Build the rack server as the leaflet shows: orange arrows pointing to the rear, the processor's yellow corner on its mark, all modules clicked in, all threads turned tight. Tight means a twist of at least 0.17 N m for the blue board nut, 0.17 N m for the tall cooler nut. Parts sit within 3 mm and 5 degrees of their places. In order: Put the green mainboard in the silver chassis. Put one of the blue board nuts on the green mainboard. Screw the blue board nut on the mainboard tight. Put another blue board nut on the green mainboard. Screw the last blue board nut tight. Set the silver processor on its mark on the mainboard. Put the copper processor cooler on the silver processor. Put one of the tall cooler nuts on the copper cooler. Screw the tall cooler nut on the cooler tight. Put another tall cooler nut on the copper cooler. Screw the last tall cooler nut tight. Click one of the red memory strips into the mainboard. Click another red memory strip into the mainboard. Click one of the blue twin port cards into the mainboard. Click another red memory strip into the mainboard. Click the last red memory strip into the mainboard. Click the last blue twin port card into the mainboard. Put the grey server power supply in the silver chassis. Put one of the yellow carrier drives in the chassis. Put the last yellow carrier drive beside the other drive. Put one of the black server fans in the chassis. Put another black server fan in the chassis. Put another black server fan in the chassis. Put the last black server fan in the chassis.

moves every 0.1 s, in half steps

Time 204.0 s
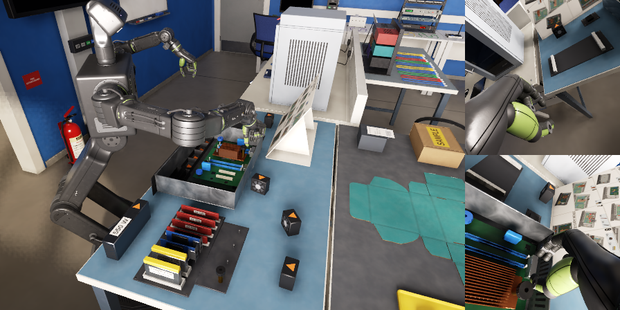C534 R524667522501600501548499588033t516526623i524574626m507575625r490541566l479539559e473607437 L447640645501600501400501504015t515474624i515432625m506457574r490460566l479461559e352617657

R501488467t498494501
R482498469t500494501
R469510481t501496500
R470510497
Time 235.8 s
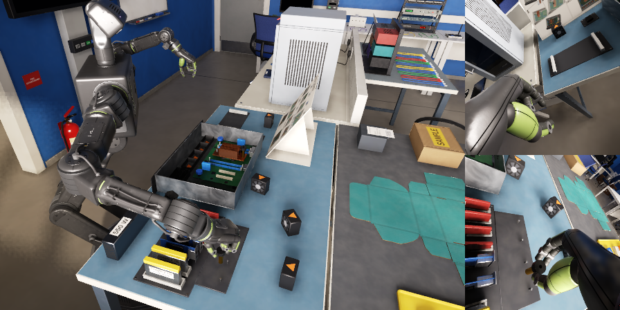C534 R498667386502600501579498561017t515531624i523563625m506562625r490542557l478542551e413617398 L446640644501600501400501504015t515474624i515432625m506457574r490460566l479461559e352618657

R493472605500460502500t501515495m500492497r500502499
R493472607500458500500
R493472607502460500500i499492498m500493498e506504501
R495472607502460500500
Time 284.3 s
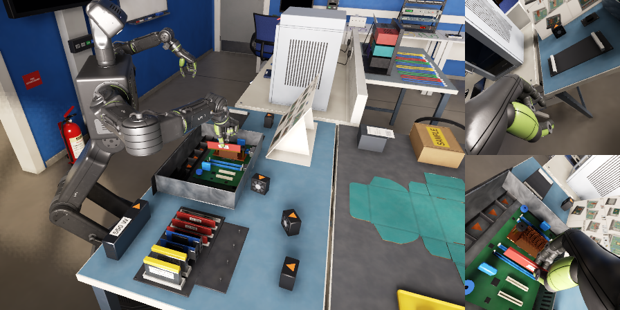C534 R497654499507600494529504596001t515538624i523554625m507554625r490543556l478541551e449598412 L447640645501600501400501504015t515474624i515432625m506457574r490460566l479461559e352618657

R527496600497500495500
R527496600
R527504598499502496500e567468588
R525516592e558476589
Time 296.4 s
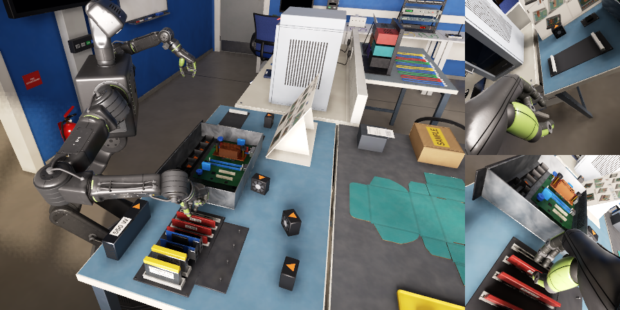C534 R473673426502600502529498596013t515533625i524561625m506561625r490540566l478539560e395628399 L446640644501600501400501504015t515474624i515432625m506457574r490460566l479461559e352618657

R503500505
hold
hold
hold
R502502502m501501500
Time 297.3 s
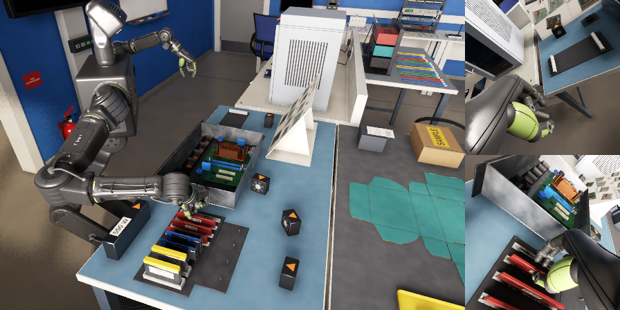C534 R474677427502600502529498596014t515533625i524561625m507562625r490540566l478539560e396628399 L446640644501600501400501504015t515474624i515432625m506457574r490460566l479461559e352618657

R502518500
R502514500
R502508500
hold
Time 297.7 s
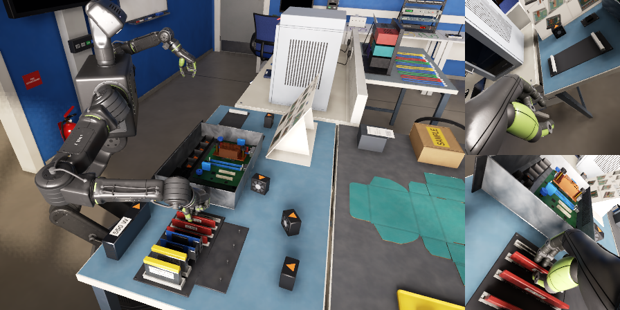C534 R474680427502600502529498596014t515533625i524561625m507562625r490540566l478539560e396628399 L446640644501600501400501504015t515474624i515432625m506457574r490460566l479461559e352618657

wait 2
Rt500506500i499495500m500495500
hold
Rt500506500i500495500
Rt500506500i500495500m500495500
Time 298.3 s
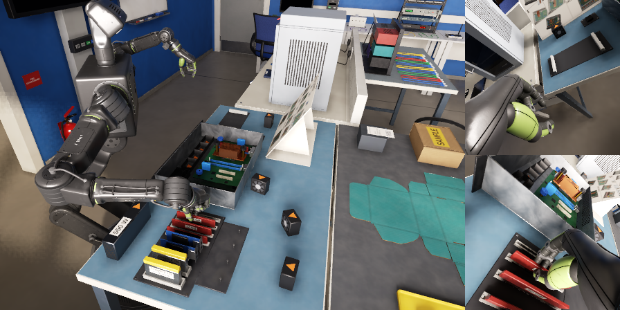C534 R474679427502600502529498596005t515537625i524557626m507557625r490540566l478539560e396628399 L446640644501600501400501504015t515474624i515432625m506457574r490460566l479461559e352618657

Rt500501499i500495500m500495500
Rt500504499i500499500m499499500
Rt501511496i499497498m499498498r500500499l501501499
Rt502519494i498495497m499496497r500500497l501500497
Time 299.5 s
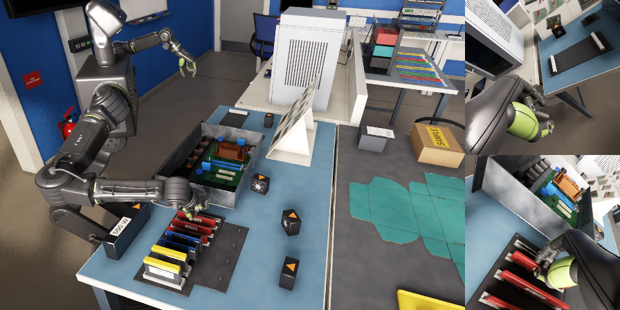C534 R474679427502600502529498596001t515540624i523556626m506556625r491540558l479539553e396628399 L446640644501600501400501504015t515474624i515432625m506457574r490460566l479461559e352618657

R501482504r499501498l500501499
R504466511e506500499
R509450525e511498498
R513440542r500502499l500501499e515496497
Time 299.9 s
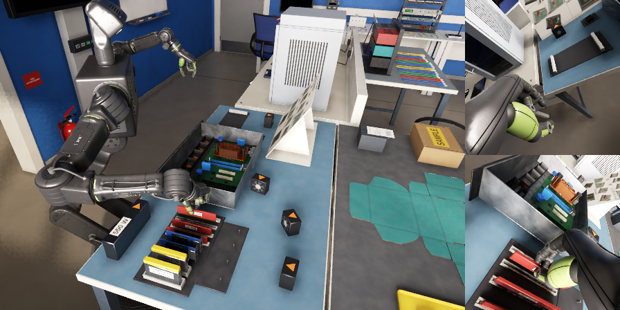C534 R474673429502600502529498596001t515540624i523556626m506556625r490541557l479540552e397627399 L446640644501600501400501504015t515474624i515432625m506457574r490460566l479461559e352618657

R517436561498500500500
R520436574496500499500
R525444583
R526454588498500498500
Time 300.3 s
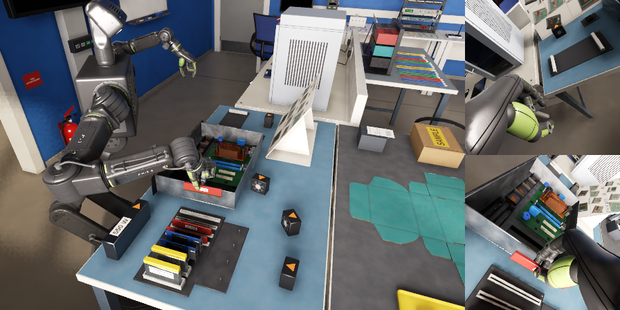C534 R479659444503600500529500596001t515540624i523556626m506556625r490542556l478541551e404623398 L446640644501600501400501504015t515474624i515432625m506457574r490460566l479461559e352618657

R527466592498500498500
R528480596498500498500
R529490599498500498500
R529496601498500498500
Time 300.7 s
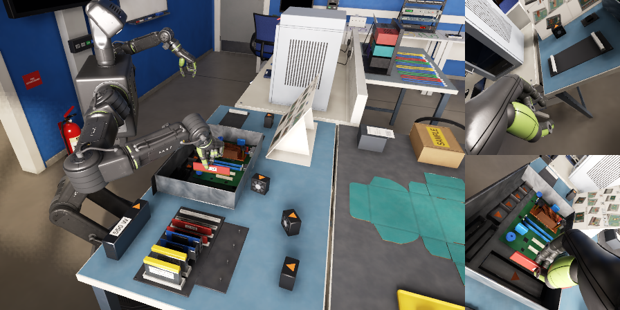C534 R484654465504600498529501596001t515540624i523556626m506556625r490542556l478541551e419615398 L446640644501600501400501504015t515474624i515432625m506457574r490460566l479461559e352618657

R529498603498500498500
R529498601497500495500
R529496601e589446540
R529496601499500496500
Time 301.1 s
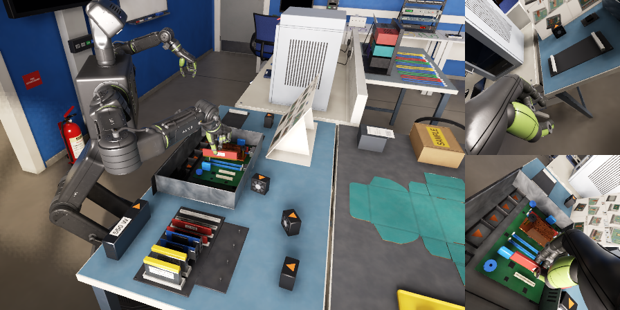C534 R490654487506600496528503596001t515540624i523556626m506556625r490542556l478541551e439604405 L447640645501600501400501504015t515474624i515432625m506457574r490460566l479461559e352618657

R529496601
R527498600498500498500
R529496599497502495500
R529498599497502495500
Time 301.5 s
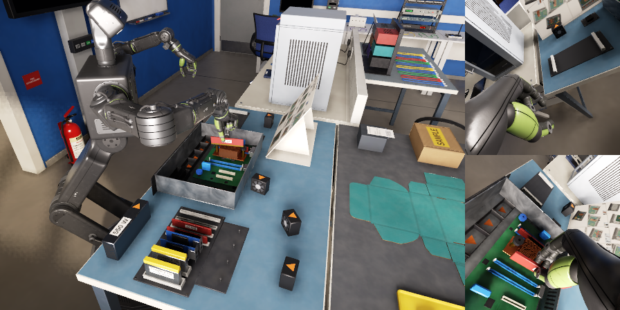C534 R497654509507599493529504596001t515540624i523556626m506556625r490542556l478541551e458594421 L447640645501600501400501504015t515474624i515432625m506457574r490460566l479461559e352618657

R527504598e568470591
R526514594498500498500e561478593
R524526585499500496500e552494587
R521534572499500496500e542504577
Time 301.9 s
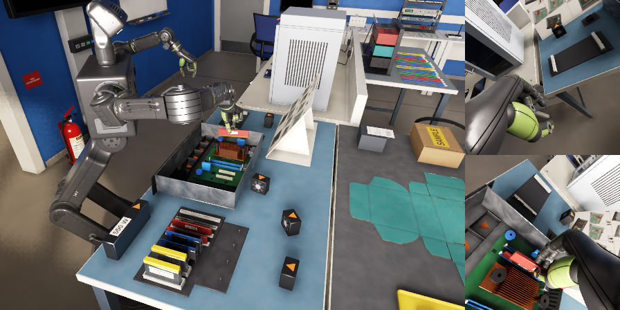C534 R502658531509599491529506596001t515540624i523556626m506556625r490542556l478541551e472590440 L447640645501600501400501504015t515474624i515432625m506457574r490460566l479461559e352618657

R515534552e530508560
R512532531
R505532513500500498500
R502532502
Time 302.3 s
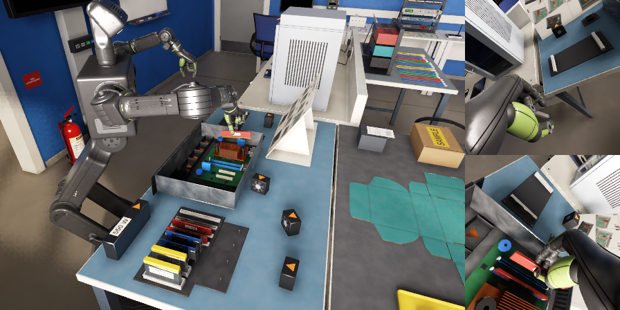C534 R505665539510599491529506596001t515540624i523556626m506556625r490542556l478541551e477593450 L447640645501600501400501504015t515474624i515432625m506457574r490460566l479461559e352618657

R498532498
R498526498t501517494i499491496l500501500
R498516498
hold
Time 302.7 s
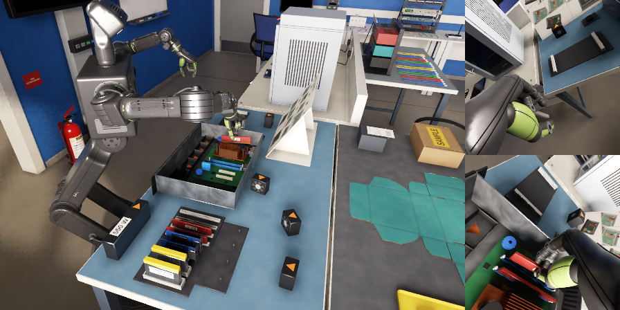C534 R505671539510599491529506596001t514539625i524555625m506556625r490542556l478542551e478596451 L447640645501600501400501504015t515474624i515432625m506457574r490460566l479461559e352618657

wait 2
R498498498
hold
R497498495
hold
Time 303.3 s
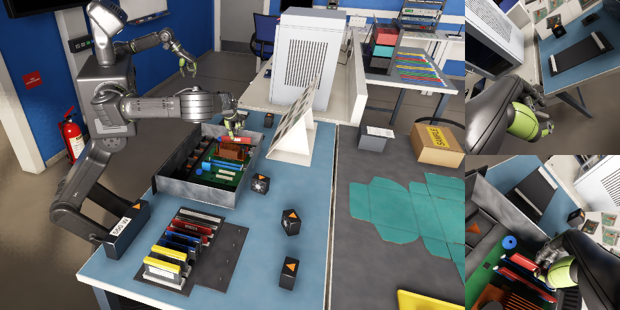C534 R505671539510599491529506596001t514539625i524554625m506556625r490542556l478542551e478596451 L447640645501600501400501504015t515474624i515432625m506457574r490460566l479461559e352618657

R497498495
hold
hold
R499500496504504499500
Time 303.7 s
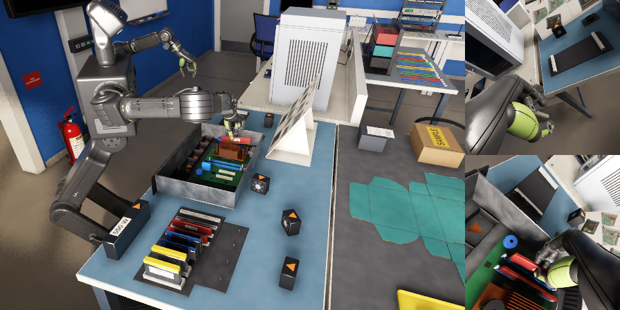C534 R505671539510599491529506595001t514539625i524554625m506556625r490542556l478542551e478596450 L447640645501600501400501504015t515474624i515432625m506457574r490460566l479461559e352618657

R499504496507506497500
R497508495507506497500
R497508497505504497500
R498506498502502498500
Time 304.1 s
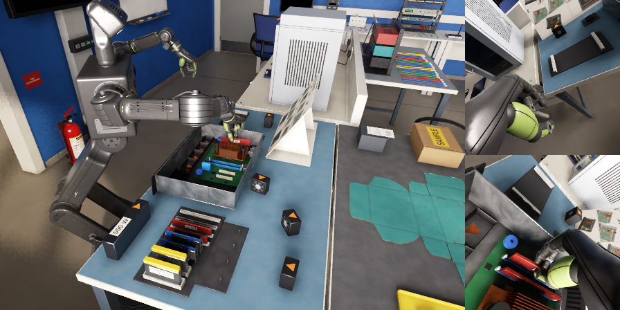C534 R505673539512599495533501594001t514539625i524554625m506556625r490542556l478542551e478598448 L447640645501600501400501504015t515474624i515432625m506457574r490460566l479461559e352618657

R500504498t503518493
R502502498
R502500498
hold
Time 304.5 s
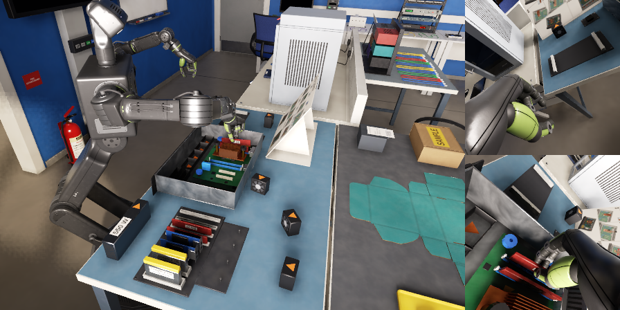C534 R505674539511599495533501594001t514540625i524555625m506556625r490542556l478542551e478598449 L447640645501600501400501504015t515474624i515432625m506457574r490460566l479461559e352618657

R501500494
hold
R501500494e500494502
hold
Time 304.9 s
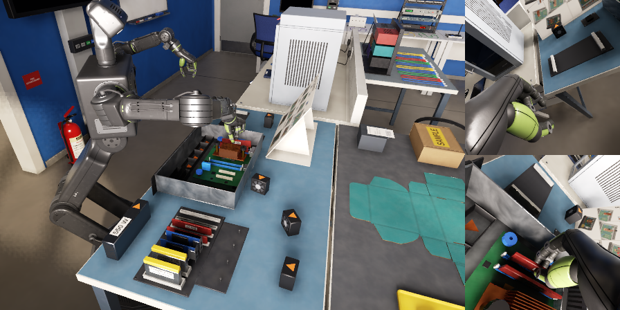C534 R506675538511599495533501594001t514540625i524555625m506556625r490542556l478542551e478598449 L447640645501600501400501505015t515474624i515432625m506457574r490460566l479461559e352618657

R500498500
R496500501
R492500500
R490500500502500502500
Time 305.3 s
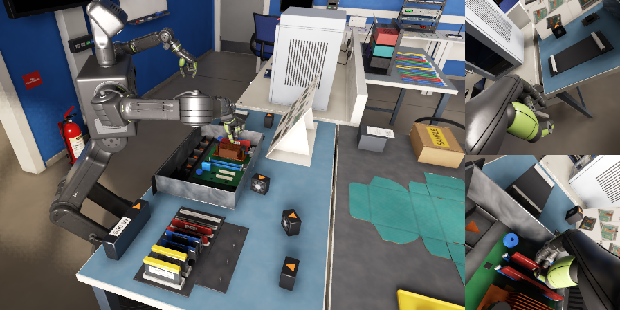C534 R505675539511599495533501594001t514540625i524555625m506556625r490542556l478542551e478598449 L447640645501600501400501504015t515474624i515432625m506457574r490460566l479461559e352618657

R490500500
R494500499503500505500
R498500498505500507500
R501504496506500510500
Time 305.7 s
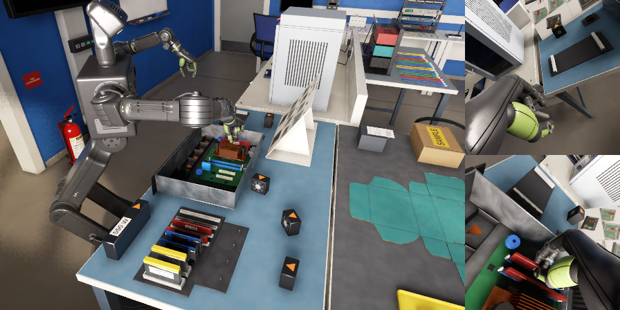C534 R504675539507600497533500594001t514540625i524555625m506556625r490542556l478542551e478599448 L447640645501600501400501504015t515474624i515432625m506457574r490460566l479461559e352618657

R501504496506500510500
R501502496507500508500
R501502496507500506500
R501500494505500503500
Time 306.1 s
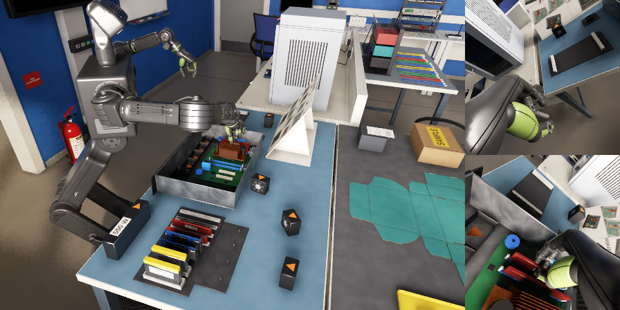C534 R505676538501600502533498594001t514540625i524555625m506556625r490542556l478542551e477601447 L447640645501600501400501505015t515474624i515432625m506457574r490460566l479461559e352618657

R501498496504500501500
hold
hold
R500498500491498502500t504522491i497489495m499489494
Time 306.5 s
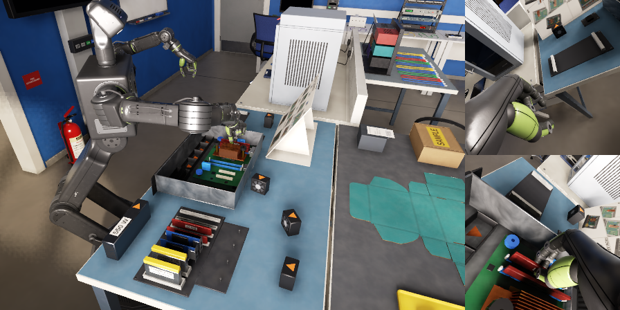C534 R505676538501600502533498594001t515540625i524555625m506556625r490542556l478542551e477602446 L447640645501600501400501504015t515474624i515432625m506457574r490460566l479461559e352618657

R500500500482494506500t506535482i495482492m499483490r500500501
R498502500480492508500t507543473i495478488m498479486
R498506498480494506500t508544473m499479487r500501500
R501514494
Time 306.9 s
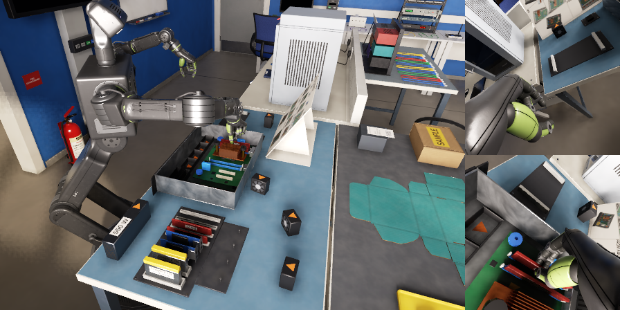C534 R505677539497599489528512595000t514540624i521554625m506555624r490543557l478542551e479600452 L446641645501600500400501504015t515474624i515432625m506457574r490460566l479461559e352618657

R499516494
R498522489498500502500e503504507
R496526489
R497528487t507544471i497479489m498481489r499500499
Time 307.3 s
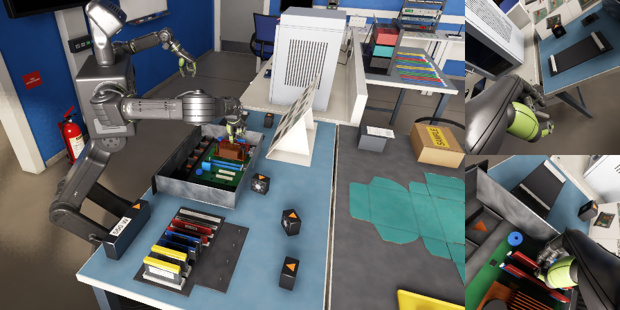C534 R505677538497599489528512595000t514540625i522554624m506554623r490543556l478542551e480600453 L446640645501600501400501505015t515474624i515432625m506457574r490460566l479461559e352618657

R495530485
R495532485
R493534484
hold
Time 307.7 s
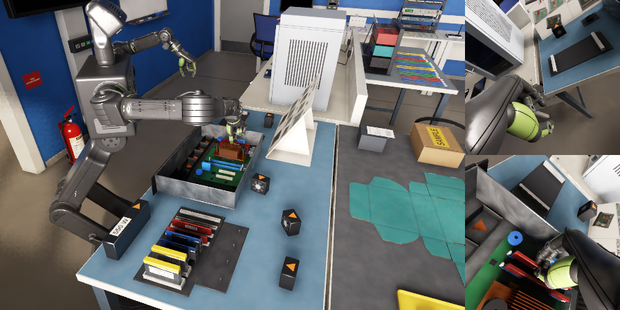C534 R505677538498599489529511595000t515540624i523554624m507554623r489543556l478542551e479600453 L446640645501600501400501504015t515474624i515432625m506457574r490460566l479461559e352618657

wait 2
R495528487
R494522489
R496514491
R497504495
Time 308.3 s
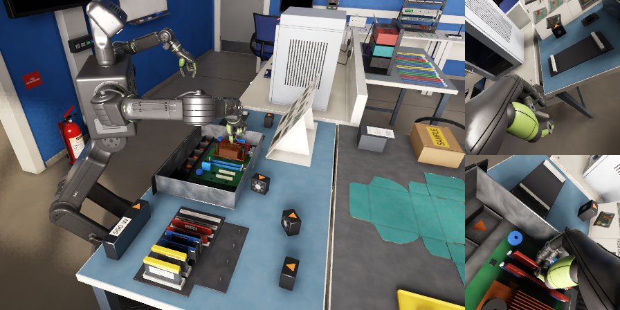C534 R505677538497599488528512595000t515540624i523554624m507555624r489543556l478542551e479600453 L447640645501600501400501504015t515474624i515432625m506457574r490460566l479461559e352618657

R498498498
R498494498
R498492498
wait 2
Rt505535482i497484493m498485492
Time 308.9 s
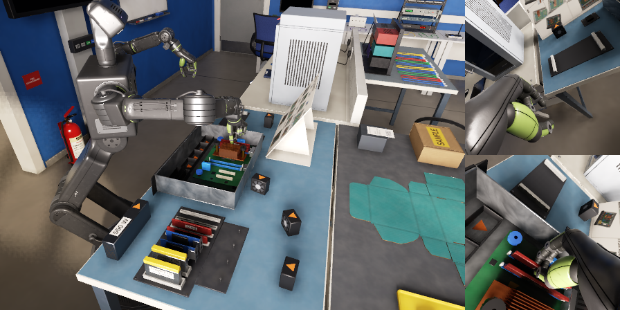C534 R505677538496599487528513595000t515540624i523555625m507555624r489543556l478542551e479600453 L447640645501600501400501504015t515474624i515432625m506457574r490460566l479461559e352618657

Rt501513496i499494498m499495498
Rt500499500i500501500m500501500
R498494500t500497500i500503500m501503500
Rt500496499i500505500m501505500
Rt500493499i500507500m500507500r500498503l501498502
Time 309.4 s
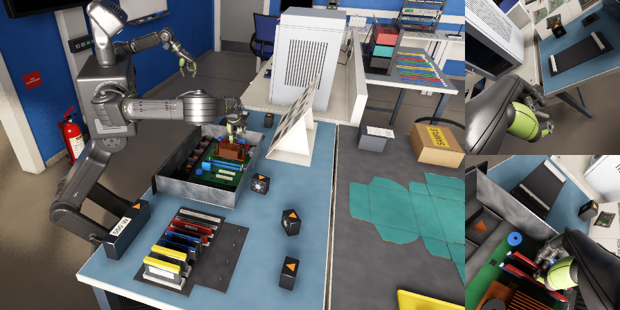C534 R505676538496599487528513595006t515536625i523558625m507558624r489543556l478542551e479599453 L447640645501600501400501505015t515474624i515432625m506457574r490460566l479461559e352618657

Ri500504500m500504500r500499503l500499502
Rt500496500i500501500m499501500r500498507l501498506
Rt500497501m499499501r500500504l500500504
Rr500499503l501499503
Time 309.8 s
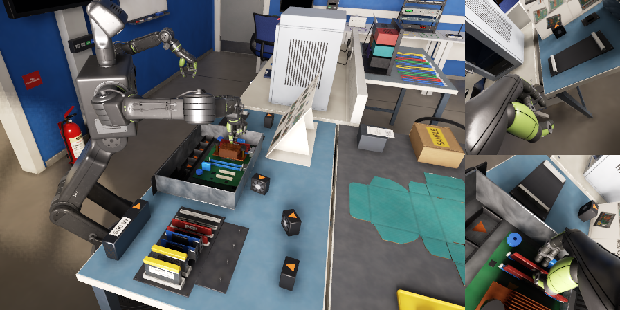C534 R505676539496599487528513595013t515534623i523561625m506562625r490541562l478540556e480599453 L447641645501600500400501504015t515474624i515432625m506457574r490460566l479461559e352618657

R498500498r500500502l500500502
R500494498t500497501m500499500
R500484498r500500502l500500502
R498470491r500500502
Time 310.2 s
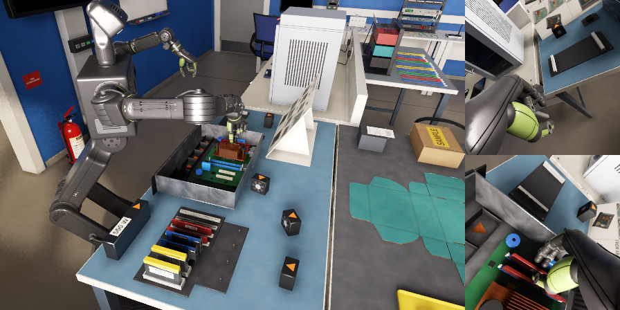C534 R505674539496599487528513595014t515532624i523561625m506561625r490541564l478539558e479599453 L447640645501600501400501504015t515474624i515432625m506457574r490460566l479461559e352618657

R494460480t500500501m500499500l501500501
R487458458502500498500t500501500e480476459
R482460435r500499501
R476470413502500500500
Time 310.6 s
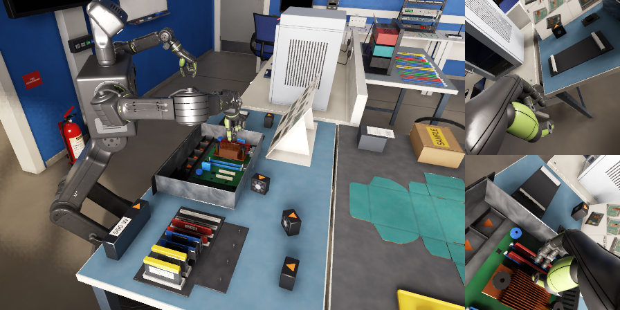C534 R502666528497599488528512595013t515532625i523561625m506560625r490540566l479539559e475594444 L447640645501600500400501505015t515474624i515432625m506457574r490460566l479461559e352618657

R473482400504500501500m500501500
R472488394e436514400
R471494391502500498500e428514408
R470496393502500498500
